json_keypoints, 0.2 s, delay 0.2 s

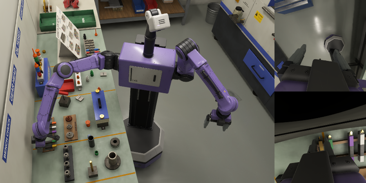R 584 -543 29, 10 -24 -97, -92 -38 0, 26. L 380 430 245, 0 0 -100, 0 -100 0, 94. Base. Camera 1145 52 1351, -64 -6 -76, -16 99 6
{"right": {"points": [572.5, -514.4, 144.8, 605.4, -534.3, 28.8, 562.4, -552.1, 29.0]}, "left": {"points": [379.9, 430.3, 365.3, 379.9, 373.3, 245.3, 379.9, 487.3, 245.3]}, "base": [0.0, 0.0, 0.000]}

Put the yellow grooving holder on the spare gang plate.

{"right": {"points": [572.0, -514.6, 143.9, 593.0, -539.5, 28.0, 574.1, -547.3, 28.0]}, "left": {"points": [379.9, 430.3, 365.2, 379.9, 373.3, 245.2, 379.9, 487.3, 245.2]}}
